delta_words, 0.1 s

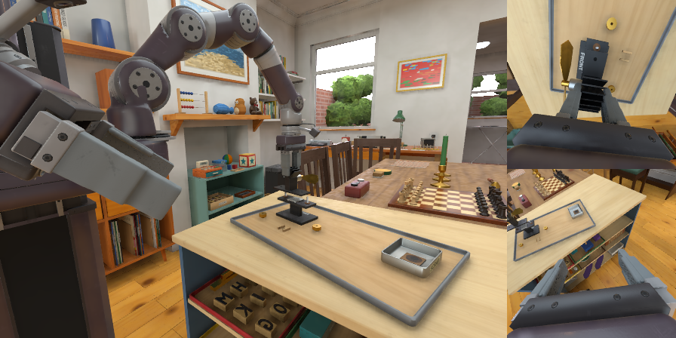R -92 49 222, 73 62 30, 36 3 -93, 94. L 123 160 805, -1 100 -1, -79 -1 -61, 38. Base. Camera 326, -1 18 98, 100 3 0

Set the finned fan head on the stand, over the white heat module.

R right 0 tipaway 0 L right 5 up 1 near 7 close 10 B500500500
